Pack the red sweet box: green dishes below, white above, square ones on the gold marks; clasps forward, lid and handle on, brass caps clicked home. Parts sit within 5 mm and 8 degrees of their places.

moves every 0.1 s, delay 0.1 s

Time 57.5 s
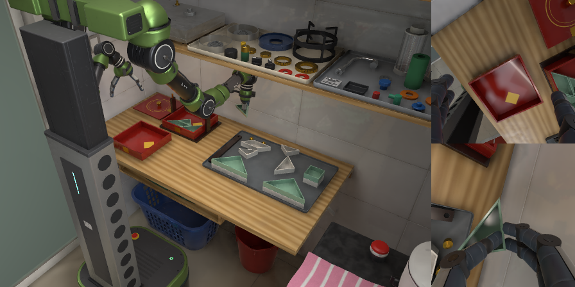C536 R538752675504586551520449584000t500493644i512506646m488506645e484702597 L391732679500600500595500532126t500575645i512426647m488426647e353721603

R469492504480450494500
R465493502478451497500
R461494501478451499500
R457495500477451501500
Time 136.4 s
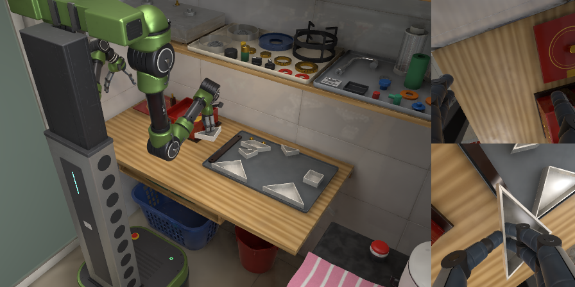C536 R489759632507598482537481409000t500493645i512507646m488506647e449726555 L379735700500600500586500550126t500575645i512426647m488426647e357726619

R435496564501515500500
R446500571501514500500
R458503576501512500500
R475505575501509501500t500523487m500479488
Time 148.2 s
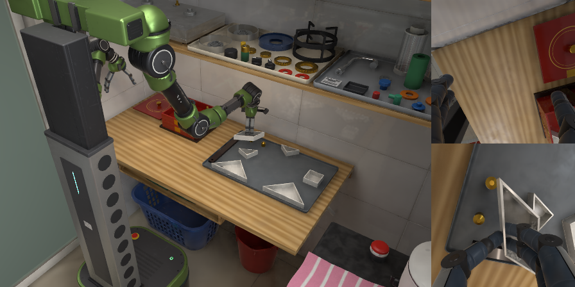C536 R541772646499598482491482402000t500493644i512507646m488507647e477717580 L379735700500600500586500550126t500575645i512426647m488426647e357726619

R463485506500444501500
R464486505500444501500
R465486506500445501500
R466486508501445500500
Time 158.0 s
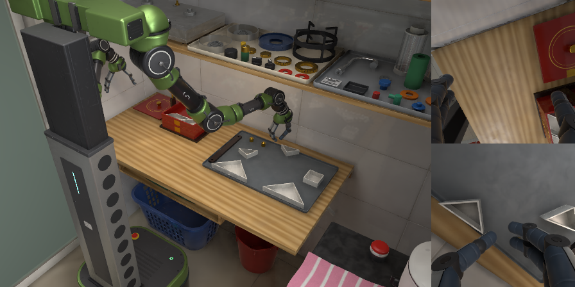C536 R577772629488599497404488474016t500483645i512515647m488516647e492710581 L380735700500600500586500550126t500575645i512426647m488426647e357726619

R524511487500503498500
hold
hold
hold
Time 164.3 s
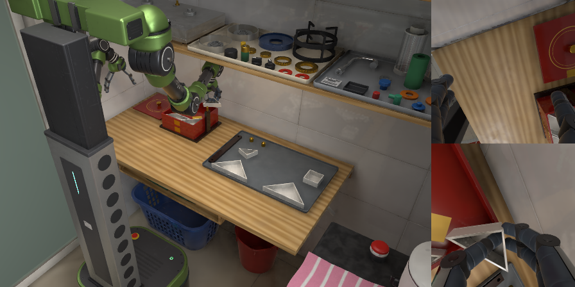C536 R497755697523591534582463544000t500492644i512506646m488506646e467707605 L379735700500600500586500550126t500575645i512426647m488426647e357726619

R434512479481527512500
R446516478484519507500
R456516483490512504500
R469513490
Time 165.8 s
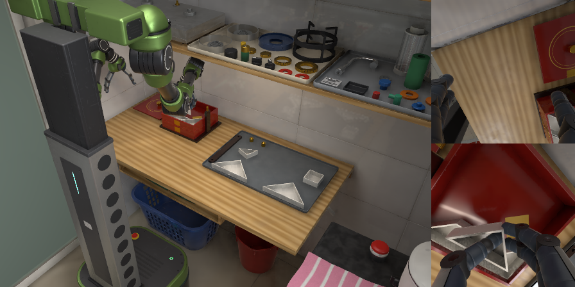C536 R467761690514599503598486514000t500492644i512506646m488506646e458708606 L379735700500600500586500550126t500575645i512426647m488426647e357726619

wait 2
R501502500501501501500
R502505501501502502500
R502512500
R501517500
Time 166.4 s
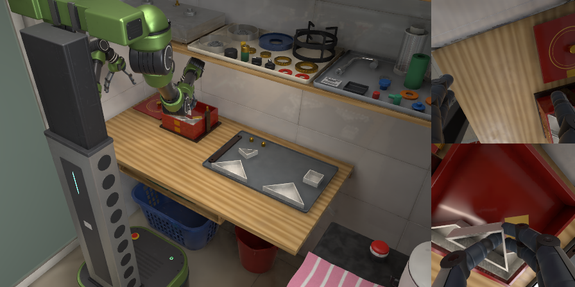C536 R467762690513599504598487514000t500492644i512506646m488506646e459708606 L379735700500600500586500550126t500575645i512426647m488426647e357726619

R500520499
R500521499
R500519498
R500516498
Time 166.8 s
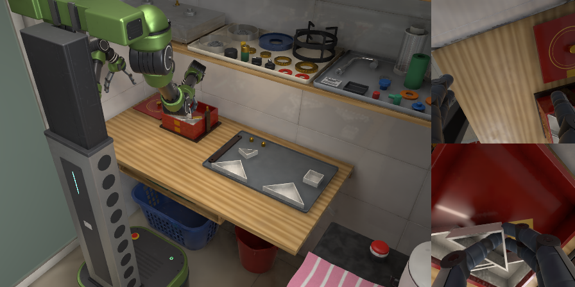C536 R468768690512599504598488513000t500492644i512506646m488506646e459708606 L379735700500600500586500550126t500575645i512426647m488426647e357726619

R499511497
R498506496
hold
hold
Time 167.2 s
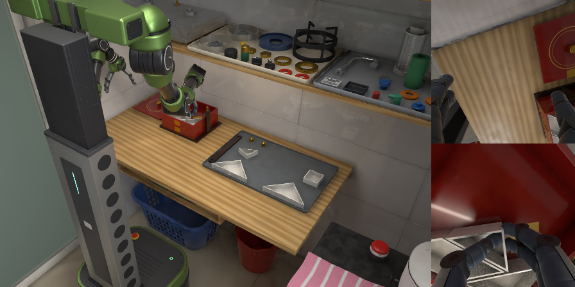C536 R467772690512599504598488513000t500492644i512506646m488506646e459709606 L379735700500600500586500550126t500575645i512426647m488426647e357726619

hold
hold
Rt500516492i500484491m500485492
Rt500506498i500494498m500495498
Rt500499500i500501500m500501500
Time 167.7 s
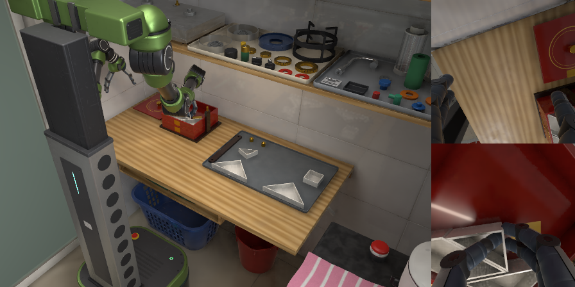C536 R467773689512599504598488513000t500492644i512506646m488506646e459709605 L379735700500600500586500550126t500575645i512426647m488426647e357726619

Rt500498500i500502500m500502500
Rt500497500i500503500m500503500
Rt500496500i500504500m500504500
Rt500495500i500506500m500505500
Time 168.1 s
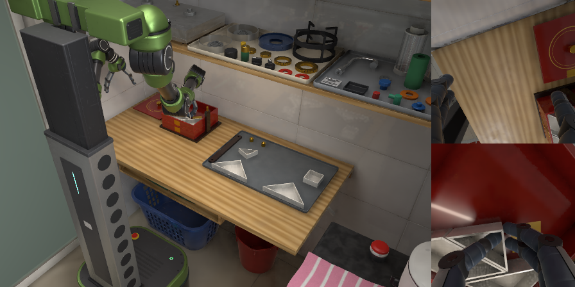C536 R467773689512599504598488513003t500489645i512508647m488509646e459709605 L379735700500600500586500550126t500575645i512426647m488426647e357726619

hold
Rm500503500
hold
R500497499
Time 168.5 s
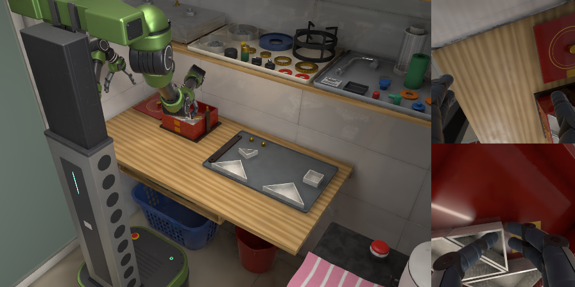C536 R467773689512599504598488513012t500485645i512514647m488514646e459709605 L379735700500600500586500550126t500575645i512426647m488426647e357726619

R500485499
R501472495500501500500
R507466477500506500500
R513468455500513500500
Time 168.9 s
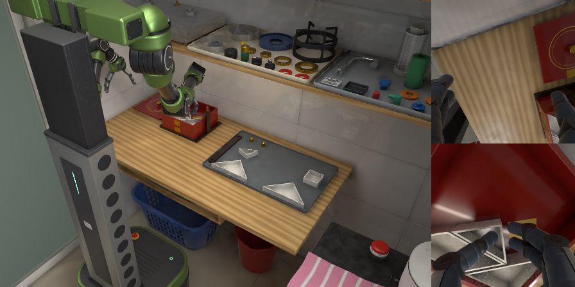C536 R467768689512599504598488512013t500485645i512514647m488514646e459709605 L379735700500600500586500550126t500575645i512426647m488426647e357726619

R519478433499519501500
R523488420499523501500
R527497414499526501500
R532503414499529500500
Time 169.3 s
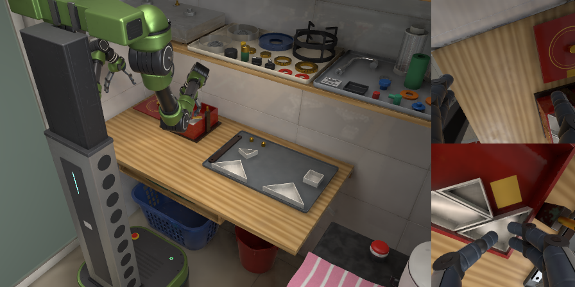C536 R472761670512599502599488493013t500485645i512514647m488514646e458718589 L379735700500600500586500550126t500575645i512426647m488426647e357726619

R540508418499530500500
R548513425499531500500
R557519434499531501500
R565523443499531501500
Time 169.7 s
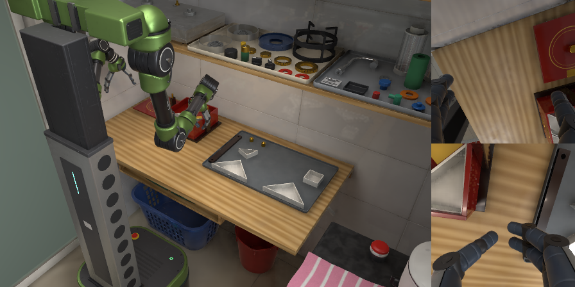C536 R485764644511599498592489461013t500484645i512514647m488514646e454725567 L379735700500600500586500550126t500575645i512426647m488426647e357726619

R572525451499531501500
R577525458499530500500
R581522465499528500500
R582517471499526500500
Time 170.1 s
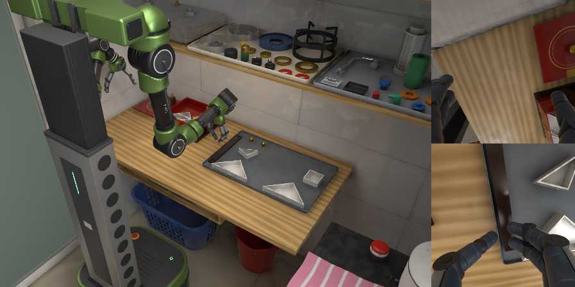C536 R507771629507600494574490434013t500484645i512514647m488514646e454725560 L379735700500600500586500550126t500575645i512426647m488426647e357726619

R578512477499522499500
R571507483499517499500
R560503488499511499500
R547500492
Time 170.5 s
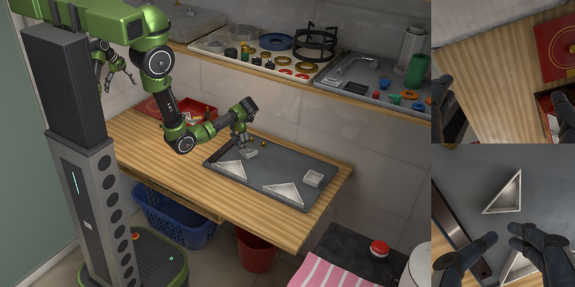C536 R528775622505600492558490419013t500484645i512514647m488514646e464724564 L379735700500600500586500550126t500575645i512426647m488426647e357726619

R530499496
R516499498
hold
hold
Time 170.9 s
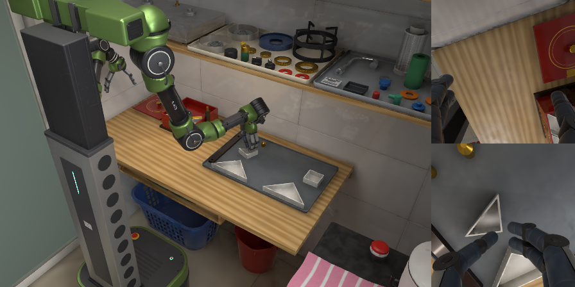C536 R540776620505599491554489417013t500484645i512514647m488514646e472721567 L380735700500600500586500550126t500575645i512426647m488426647e357726619

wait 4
R499500500
hold
hold
R499512500
R499524499
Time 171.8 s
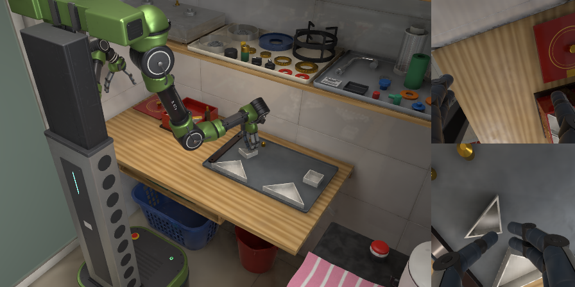C536 R541776620505599491554489417013t500484645i512514647m488514646e472721567 L379735700500600500586500550126t500575645i512426647m488426647e357726619

R499532499
R499531499
R499522499
R499512499
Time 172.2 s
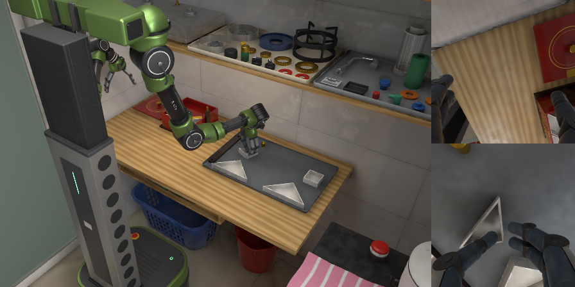C536 R540784620505599490554489417013t500484645i512514647m488514646e472721567 L379735700500600500586500550126t500575645i512426647m488426647e357726619

hold
hold
hold
hold
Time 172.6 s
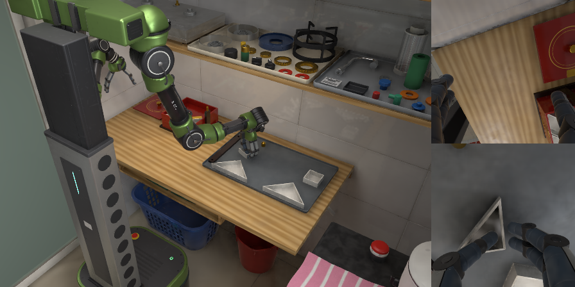C536 R540787620505599491554489417013t500484645i512514647m488514646e472721567 L379735700500600500586500550126t500575645i512426647m488426647e357726619

Rt500504500i500495500m500496500
hold
Ri500495500m500495500
Rt500504500i500495500m500495500
Rt500504500i500495500m500495500
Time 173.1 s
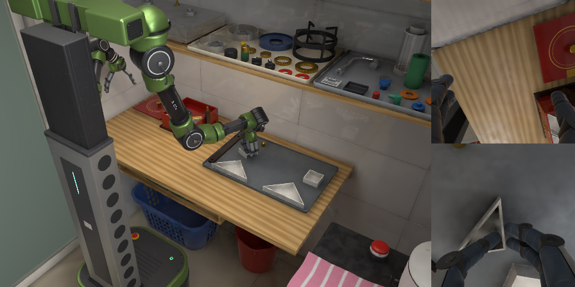C536 R540787620505599491554489417005t500488645i512510647m488510646e472721567 L379735700500600500586500550126t500575645i512426647m488426647e357726619

Ri500495500m500495500
Rt500500499i500499499m500499500
Rt500509495i500492496m500493496
Rt500518490i500485492m500486492
Rt500524486i500481490m500482490
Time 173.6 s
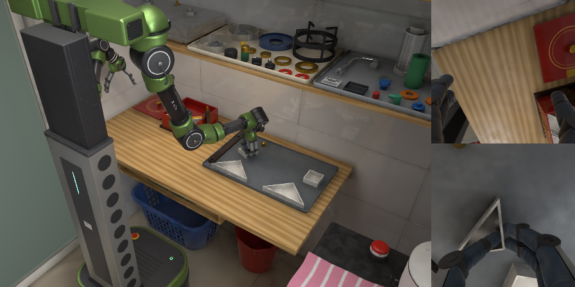C536 R540787620505599491554489417000t500490645i512507647m488507647e472721567 L379735700500600500586500550126t500575645i512426647m488426647e357726619

hold
hold
Rt500521488
hold
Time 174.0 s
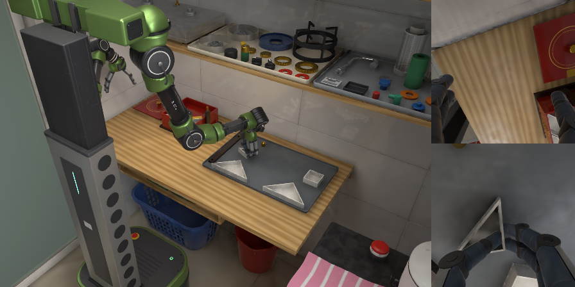C536 R540787620505599491554489417000t500492643i512506646m488506646e472721567 L379735700500600500586500550126t500575645i512426647m488426647e357726619

R500494500
R500485500
R499475500
R499469499
R499472499
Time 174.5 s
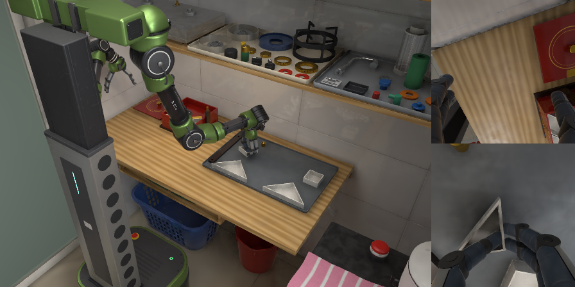C536 R541784620505599491554489417000t500492643i512506646m488506646e472721567 L379735700500600500586500550126t500575645i512426647m488426647e357726619

R499481499
hold
hold
hold
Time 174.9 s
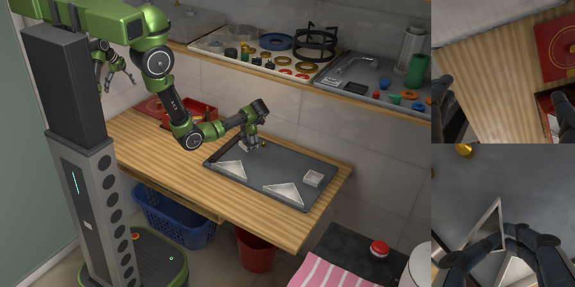C536 R540777620506599491554489417000t500492643i512506646m488506646e472721567 L379735700500600500586500550126t500575645i512426647m488426647e357726619

hold
R498491504500491500500
R496483510501482500500
R494477523501469498500
R494476537502460497500
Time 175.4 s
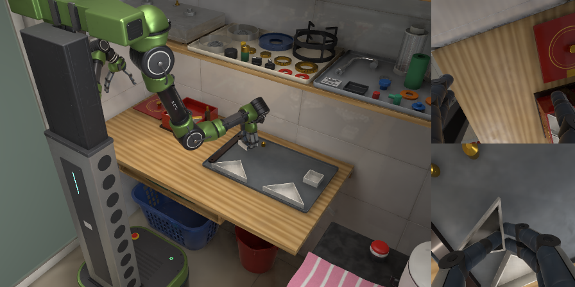C536 R540775621506599491560489421000t500492643i512506646m488506646e473721568 L379735700500600500586500550126t500575645i512426647m488426647e357726619

R498478554504454492500
R503481566507451488500
R506484571508450484500
R507485571508449483500
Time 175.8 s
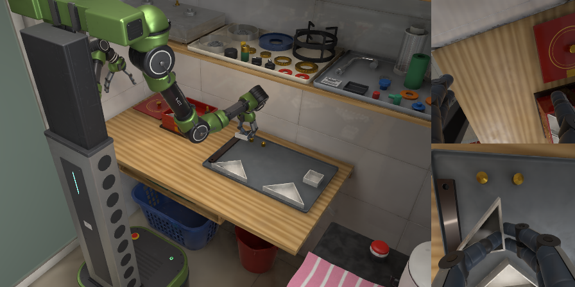C536 R540768635516599499588486455000t500492643i512506646m488506646e478718576 L379735700500600500586500550126t500575645i512426647m488426647e357726619

R504487566506449482500
R502488560504448482500
R499489554501448482500
R496489548499448483500
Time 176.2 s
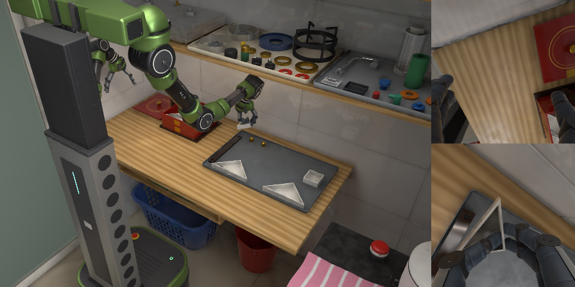C536 R543764658530594519595469506000t500492643i512506646m488506646e482712587 L379735700500600500586500550126t500575645i512426647m488426647e357726619

R493489542496448484500t500521489i500481490
R490490537494447486500
R486490532492447488500
R483490527489447489500
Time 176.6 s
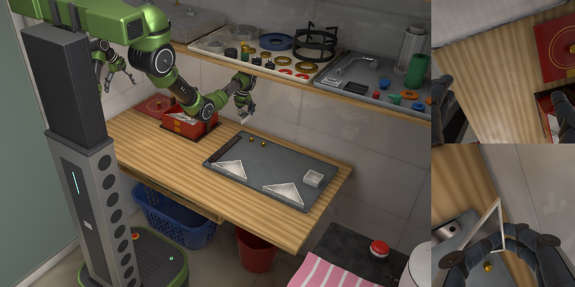C536 R542761673531589534569455556000t500492644i512506646m488506646e483707596 L379735700500600500586500550126t500575645i512426647m488426647e357726619

R479490522487447491500
R476490518485448493500
R472491514484448495500
R468492511482448497500
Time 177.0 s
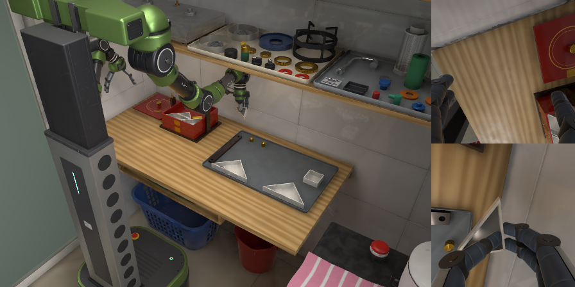C536 R537758681519591537521460589000t500492644i512506646m488506646e481702604 L379735700500600500586500550126t500575645i512426647m488426647e357726619

R464492508481448500500
R461493506481449501500
R460494507482449502500
R460495510485448503500
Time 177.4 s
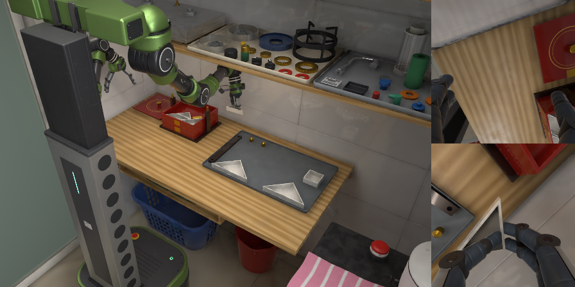C536 R526756684502597524468478592000t500492644i512506646m488506646e478699611 L379735700500600500586500550126t500575645i512426647m488426647e357726619

R462496517489447502500
R465497523493446501500
R466498529496445500500
R465500531498445500500
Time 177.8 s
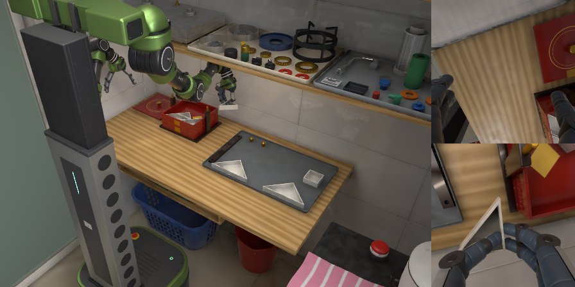C536 R513755689490599508422487562000t500492644i512506646m488506646e472697616 L379735700500600500586500550126t500575645i512426647m488426647e357726619

R461503528500446500500
R456506521500449500500
R452510508501460500500
R451513496501474500500
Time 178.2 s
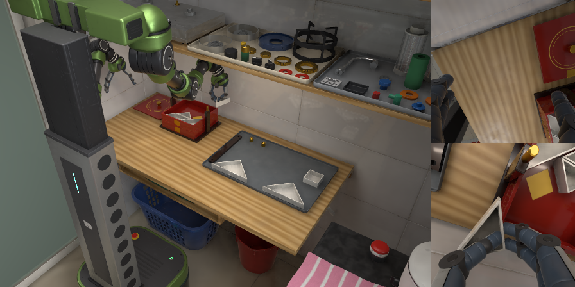C536 R502756699488599499401488508000t500492644i512506646m488506646e466697618 L379735700500600500586500550126t500575645i512426647m488426647e357726619

R456513487501486500500
R465512483
R478508486
R489504491
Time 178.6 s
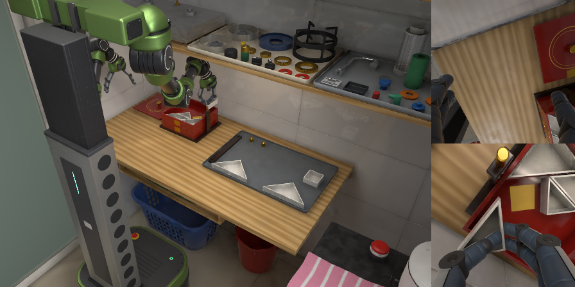C536 R487760698489599497402488485000t500492644i512506646m488506646e459704612 L379735700500600500586500550126t500575645i512426647m488426647e357726619

hold
hold
hold
R500499498
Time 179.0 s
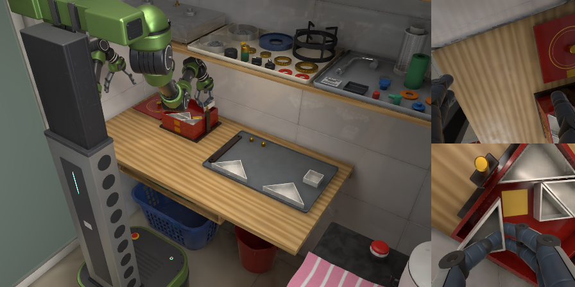C536 R485762696488599497402488484000t500492644i512506646m488506646e458706610 L379735700500600500586500550126t500575645i512426647m488426647e357726619

R500500497
R501502492499500501500
R502506488t500520489i500480489m500482490
R502511489
R501517492
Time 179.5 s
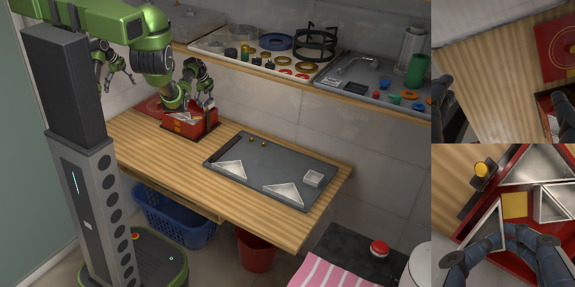C536 R485762694488599496402487485000t500492644i512506646m488506646e458707609 L379735700500600500586500550126t500575645i512426647m488426647e357726619

R501520496
R500522497
R500519498
R500516498
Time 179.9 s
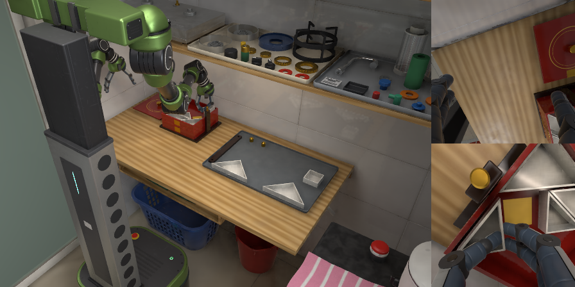C536 R485768693487599495402487485000t500492644i512506646m488506645e458707607 L379735700500600500586500550126t500575645i512426647m488426647e357726619

R502511498
R503506497
hold
hold
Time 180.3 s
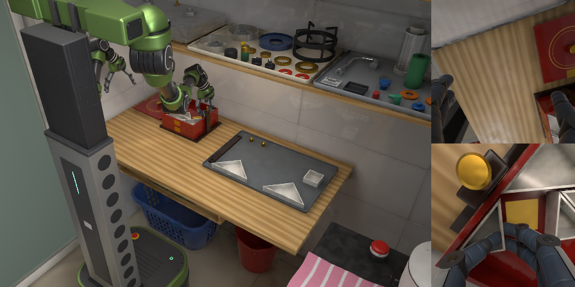C536 R485773692487599495402487485000t500492644i512506646m488506645e458707607 L379735700500600500586500550126t500575645i512426647m488426647e357726619

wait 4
R501499498
hold
hold
hold
Rt500515493i500485492m500486494
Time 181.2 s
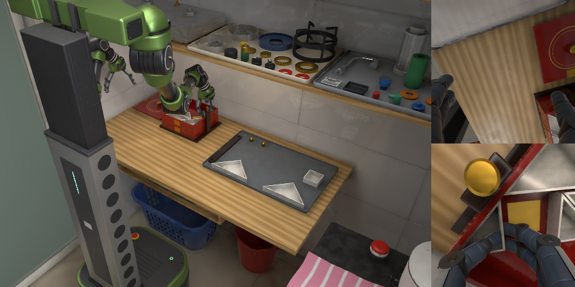C536 R486773692487599496402487485000t500492644i512506646m488506645e458708607 L379735700500600500586500550126t500575645i512426647m488426647e357726619

Rt500505498i500495498m500495498
Rt500499500i500501500m500501500
Rt500498500i500502500m500502500
Rt500497500i500503500m500503500
Rt500497500i500503500m500503500
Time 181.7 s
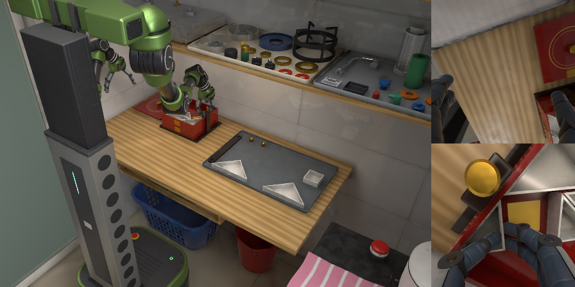C536 R486773692487599496402487485002t500490644i512508646m488508646e458708607 L379735700500600500586500550126t500575645i512426647m488426647e357726619

R500499498
Ri500504500m500504500
Rt500498501i500504500
Rm500503500
R500497499t500498501
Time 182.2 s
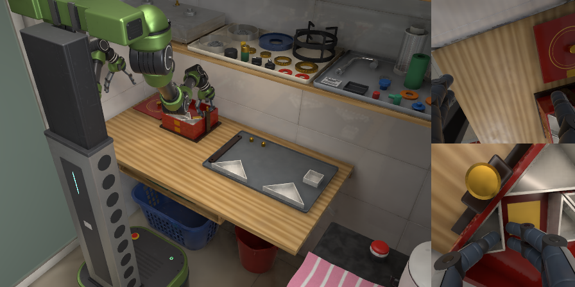C536 R486773692487599496402487485009t500487645i512513646m488512646e458708607 L379735700500600500586500550126t500575645i512426647m488426647e357726619

R500485499
R501470498500501500500m500501500
R502450496500506500500
R506436491500511499500t500499500
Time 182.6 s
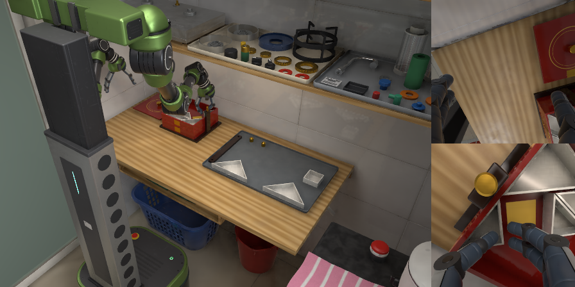C536 R486768692488599496402487485012t500485645i512514646m488514646e458708607 L379735700500600500586500550126t500575645i512426647m488426647e357726619

R517437474500516499500
R529447456500519499500
R540466439500521499500
R547481430500523499500
